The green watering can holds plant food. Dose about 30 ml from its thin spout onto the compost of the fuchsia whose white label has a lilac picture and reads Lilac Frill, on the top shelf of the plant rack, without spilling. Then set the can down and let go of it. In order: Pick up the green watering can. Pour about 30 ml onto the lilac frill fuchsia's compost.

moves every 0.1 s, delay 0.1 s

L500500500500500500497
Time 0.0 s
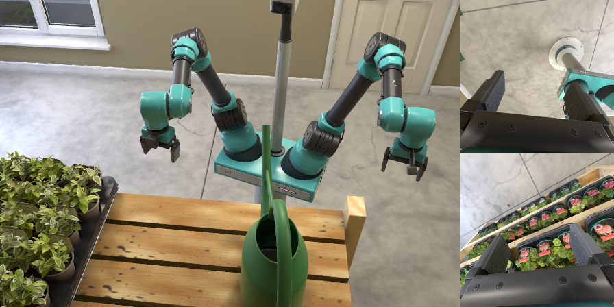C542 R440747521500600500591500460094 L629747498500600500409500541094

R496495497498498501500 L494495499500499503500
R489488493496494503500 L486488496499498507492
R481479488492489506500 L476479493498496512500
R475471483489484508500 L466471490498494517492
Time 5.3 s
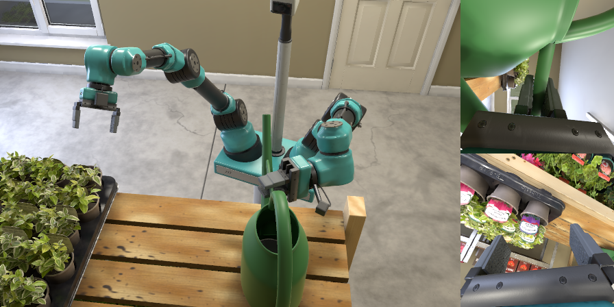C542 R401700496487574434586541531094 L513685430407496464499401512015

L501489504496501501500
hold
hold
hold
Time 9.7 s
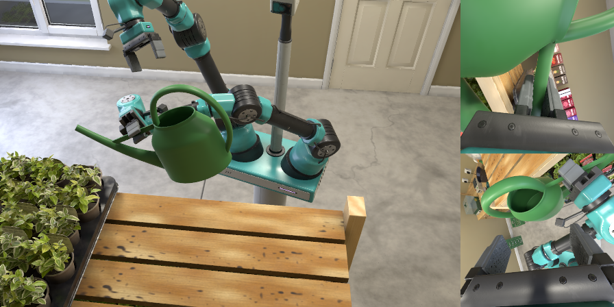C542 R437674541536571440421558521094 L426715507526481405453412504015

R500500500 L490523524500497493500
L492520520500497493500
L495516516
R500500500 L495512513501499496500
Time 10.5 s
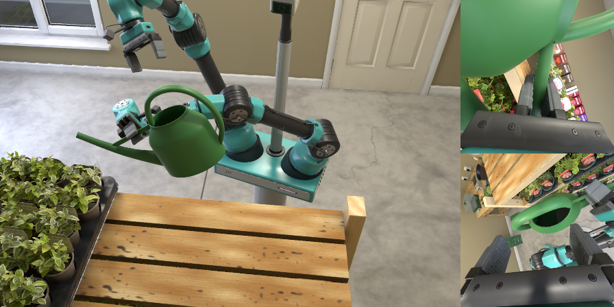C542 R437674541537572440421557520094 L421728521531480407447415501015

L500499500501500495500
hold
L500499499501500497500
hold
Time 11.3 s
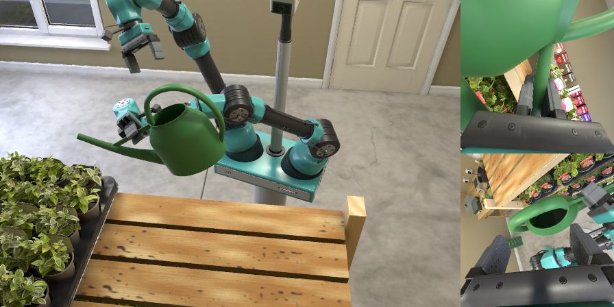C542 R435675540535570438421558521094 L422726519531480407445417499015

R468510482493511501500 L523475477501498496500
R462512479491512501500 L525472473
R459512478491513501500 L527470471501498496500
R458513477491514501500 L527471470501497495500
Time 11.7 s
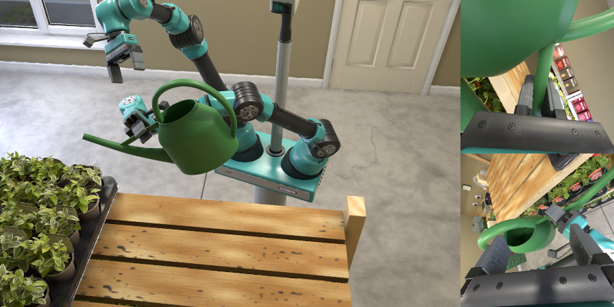C542 R420680532524563426425560527094 L432715508532481407443418497015

R458512478490514501500 L527471470501496495500
R458512478490513501500 L526472470501497496500
R459512479490513501500 L525473470501498495500
R463511481491512501500 L522476471500498495500
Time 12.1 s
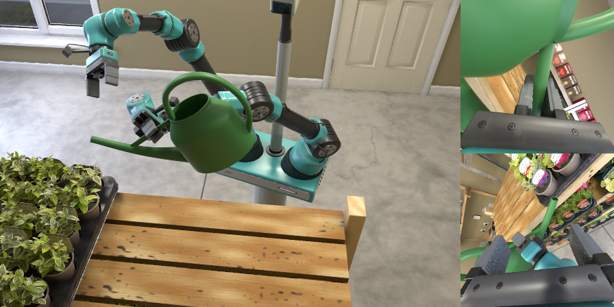C542 R401685522507552415430563533094 L443703495535481409440420494015

R469509484493510501500 L518482472500497495500
R476506488495508501500 L513488473500497495500
R483504491496506501500 L508493476501497495500
R491502496 L505497480501498495500
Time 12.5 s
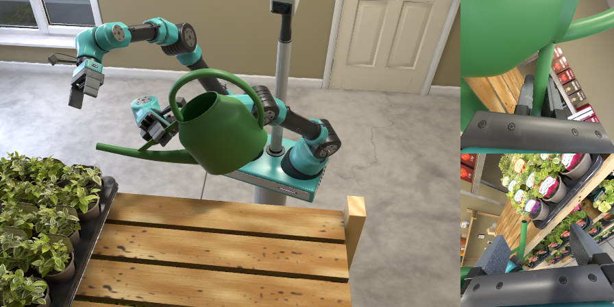C542 R389689516494543410434566536094 L450696482538479410437423491015

R498501499499501500500 L503498486
L502498492500499497500
hold
R500500500
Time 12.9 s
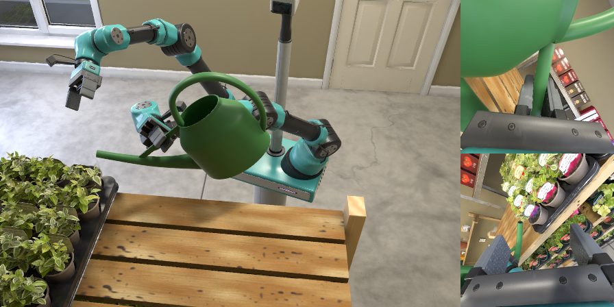C542 R387689515493542410435566536094 L452696477539479411436424490015

hold
L499499500501500496500
L496500498501500494500
L491501496501500493500
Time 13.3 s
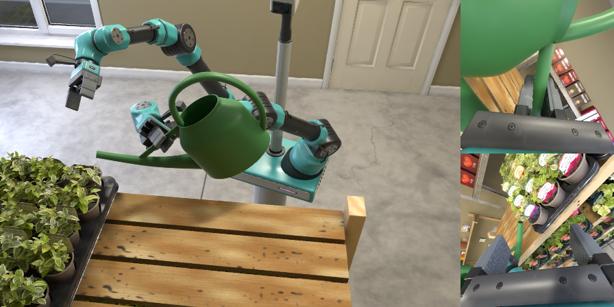C542 R387689515493542410434566536094 L451696477539478411435425489015

L488502495501500492500
L487502495501500490500
L489501496501501490500
L493498498500500491500
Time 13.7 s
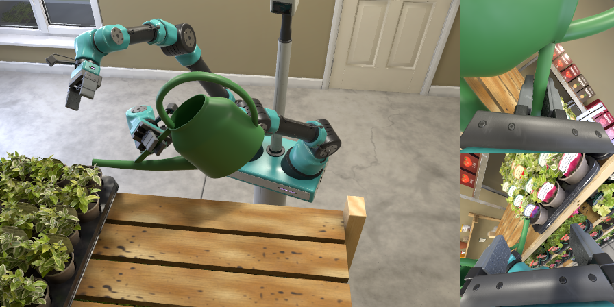C542 R387689515493542410435566536094 L446697475537476410427433489015

L496492499501500492500
L496490499501500491500
L496488500501500492500
L495491499501500492500
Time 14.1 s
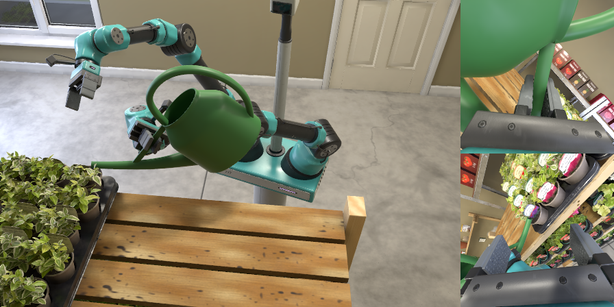C542 R387689515493542410434566536094 L444694474534473410421440488015

L497494500501500494500
hold
L499499500
hold
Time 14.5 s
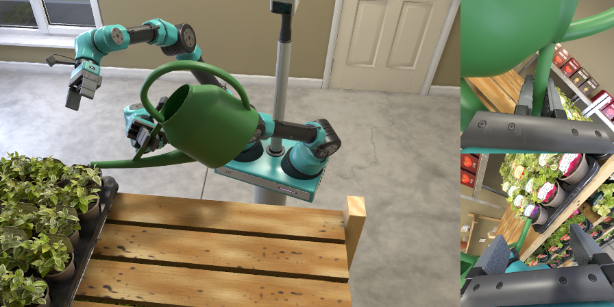C542 R387689515493542410434566536094 L443693474533472410419443488015

hold
hold
hold
hold
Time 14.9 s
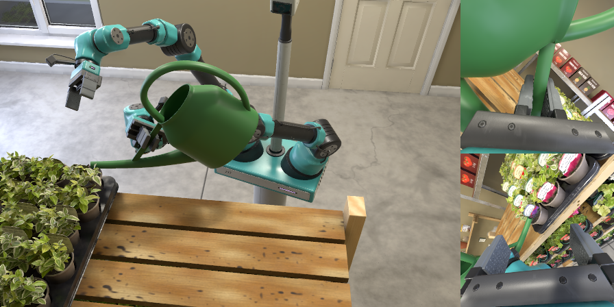C542 R387689515493542410434566536094 L443693474533472410419443488015

hold
hold
L501501500500500499500
L502503500500500500500
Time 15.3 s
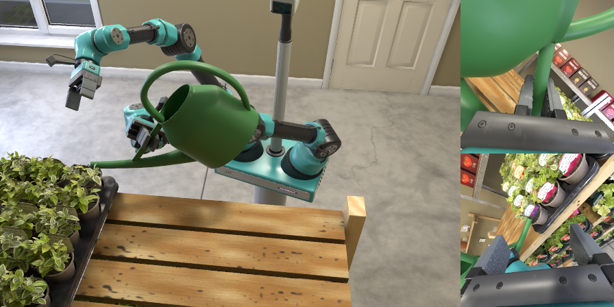C542 R387689515493542410434566536094 L443693474533472410419443488015

L504507500500500502500
L505510500499500505500
L506508501499500506500
L504503500500500505500
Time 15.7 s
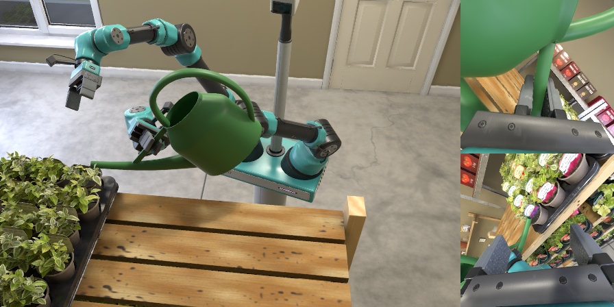C542 R387689515493542410434566536094 L445697474536475410427433489015

L504497501500500506500
L503496500499500506500
L503496500499500503500
L501498500500500498500
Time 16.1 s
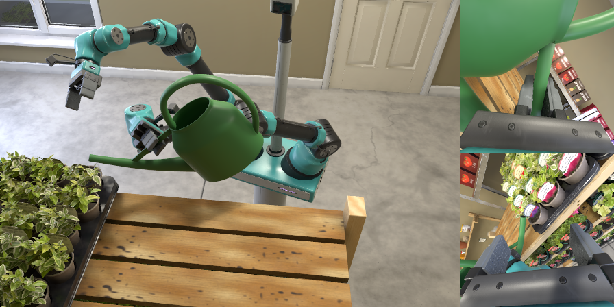C542 R387689515493542410434566536094 L447696475539478411435424490015

hold
hold
R508498504502498500500 L498497509500501499500
R517495508504495500500 L496496519500502500500
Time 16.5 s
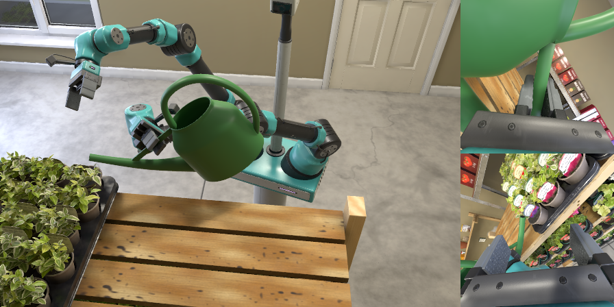C542 R388689515493542410434566536094 L447696475539478411435425490015

R526491514506492499500 L494498531500503501500
R533490517507489499500 L490505536500504501500
R539488521508488499500 L484513538500503500500
R541488522509487499500 L479523535501503499500
